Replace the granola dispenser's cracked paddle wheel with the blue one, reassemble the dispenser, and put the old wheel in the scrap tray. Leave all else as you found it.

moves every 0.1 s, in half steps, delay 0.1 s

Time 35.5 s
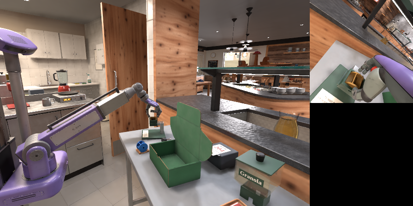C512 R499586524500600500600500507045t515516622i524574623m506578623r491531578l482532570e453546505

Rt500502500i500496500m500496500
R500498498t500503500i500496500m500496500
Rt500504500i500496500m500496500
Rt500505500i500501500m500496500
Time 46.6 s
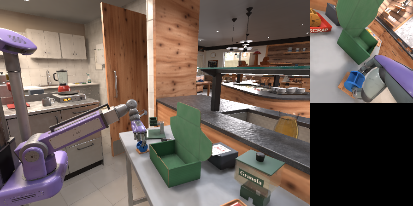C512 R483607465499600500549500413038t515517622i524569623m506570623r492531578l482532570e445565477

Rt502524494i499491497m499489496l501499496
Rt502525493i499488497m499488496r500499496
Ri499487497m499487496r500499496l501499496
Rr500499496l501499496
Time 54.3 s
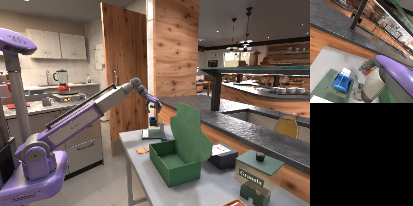C512 R501573514506599512599495487050t515515622i524580623m506580623r491531578l481532570e451537496

R517538442520532494500l501500501
R521552444520534492500
R523562446520534492500
R523568448522532494500
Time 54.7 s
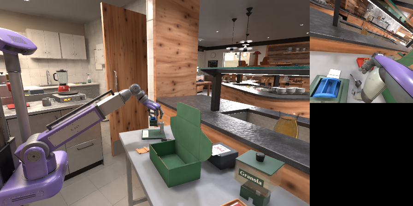C512 R505583503515596524593494464050t515515622i524580623m506580623r491531579l482532570e450548487

R523576446522532494500
R525580448520532494500
R525580451518532492500
R523576456518530494500
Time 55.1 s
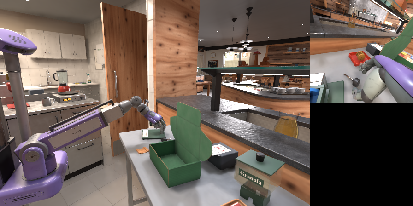C512 R511599493526591534583497444050t515515622i524580623m506580623r491531579l482532570e451564479

R517562464514522494500
R512540476510514496500
R504518488504508498500
hold
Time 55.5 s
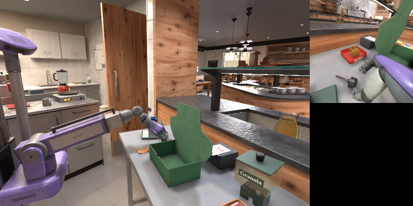C512 R514609488533587537575500434050t515515622i524580623m506580623r491531579l482532570e452573476

hold
R500498498
hold
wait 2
R502506504500502500500t500503500i500497500m500496500
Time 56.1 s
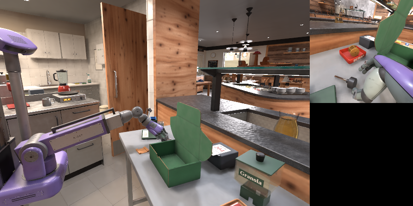C512 R514609488533587537575499434050t515515622i524580623m506580623r491531579l482532570e452573476

R504514508500504500500t500504500i500495500m500495500
R508524514500504500500i500495500m500495500
R510530516502504502500i500495500m500495500
R510530516t500502500i500495500m500495500
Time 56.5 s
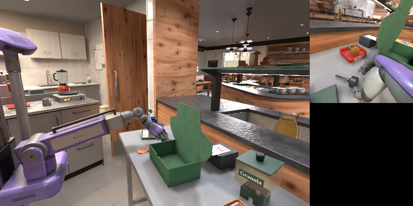C512 R515612490533587536574500432042t515518622i524575623m506575623r491531579l482532570e454576479

R508520510500502500500i500495500m500495500
R504510504t500504500i500495500m500495500
Rt500504500i500494500m500495500
Rt500505500i500494500m500495500
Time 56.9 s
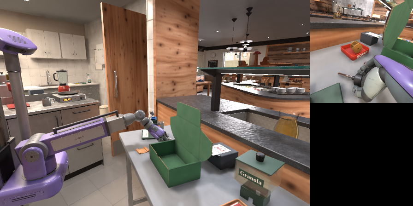C512 R517616492534587536573500431033t515521622i524569623m506569623r491531579l482532570e455579481

Rt500499500i500497500m500495500
Rt500501500m500499500
Rt501510498i499494499m500496498r500500498l501500499
Rt502520495i498491498m499493497r500499496l501499497
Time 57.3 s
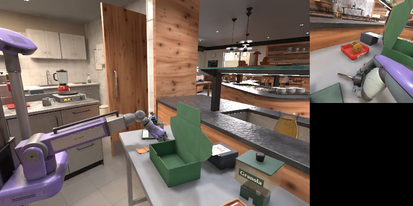C512 R517616492534587536573500431029t515522622i524566623m507565623r491531578l482532570e455579481

Rt502526492i498487497m499489496l502499496
Rt502524493r500499496l502499496
Rt502524492i498485496m500488495r500499496l502500496
Rr500499496l501499496
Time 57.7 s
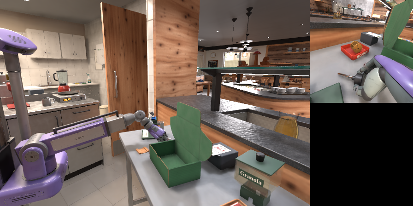C512 R517616492534587536573500431027t515524622i524566623m506565623r491530574l484531565e455579481

R498490498r500499496l501499496
R498476498i498486497r500499496l500499496
R490460500500504498500r500499496
R476448504502508496500r500499496
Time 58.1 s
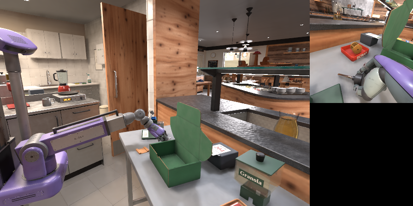C512 R516612492534587535572500431027t515524622i524565623m506565623r492529570l484530560e454576481

R452442509504516494500t502520494i498488497m499490496r500499496l500501498
R430440511504524492500t503522493r500500496
R414436516506530490500t503524492i498486497m499489496
R410434516506532488500r500500497
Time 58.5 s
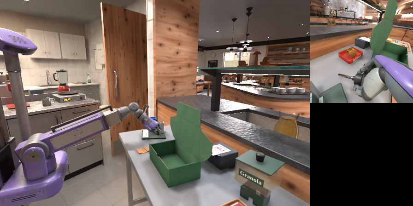C512 R504600494544584532561498421027t515524622i523566623m506565623r492528566l483531557e442568487

R410436518506532488500r500500497
R408436520506532490500l501500500
R409440528506532490500
R407448536506530490500
